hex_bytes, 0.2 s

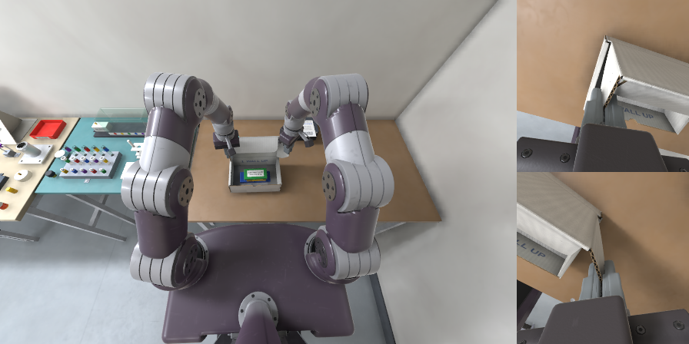R 128 675 494, 0 100 0, 66 0 75, 6. L -122 673 469, -1 100 0, 99 1 15, 6. Base. Camera 856, 0 87 49, 100 0 0

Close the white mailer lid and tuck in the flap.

8267408008007F6BFDFFF800800800800800800FEB800800800
